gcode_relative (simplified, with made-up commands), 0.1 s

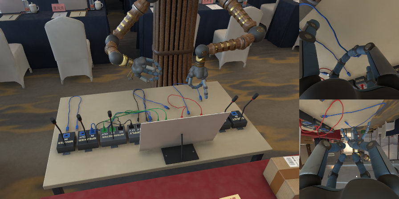R 530 -292 224, 10 90 -42, -59 40 70, 38, tips 0 -29 179, 28 0 178, 0 29 179, -29 0 179. L 518 -7 67, 0 0 -100, -24 97 0, 0, tips 0 8 163, 116 0 177, 0 -7 163, -116 0 177. Base. Camera 1772 -589 965, -79 15 -60, 19 98 0

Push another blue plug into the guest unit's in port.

T2 G91 G1 X-3.8 Y2.6 Z-14.6
